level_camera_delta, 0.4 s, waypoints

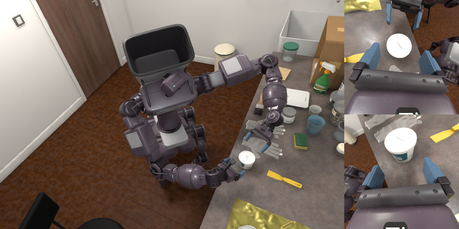R 196 1142 685, 73 39 56, 61 0 -79, 94. L 309 1071 771, -65 57 -49, -61 -1 79, 94. Camera 1205, -9 71 70, 99 12 0

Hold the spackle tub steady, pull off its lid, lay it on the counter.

R533529521501500500500 L490513490499500500500
